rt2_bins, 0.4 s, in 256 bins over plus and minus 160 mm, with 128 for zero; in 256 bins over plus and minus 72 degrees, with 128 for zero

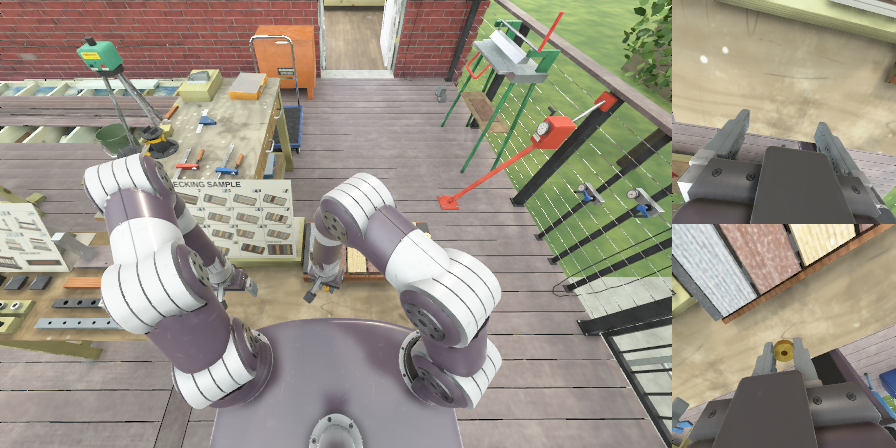R 301 30 118, 1 1 -100, -31 -95 -1, 27. L 285 315 115, 1 0 -100, 1 -100 0, 94. Base. Head 0 55. Camera 14 2 882, 57 0 -82, 0 -100 0

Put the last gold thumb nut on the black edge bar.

0 155 60 128 128 128 156 254 128 128 128 128 128 128 0 128 128 128 128 128
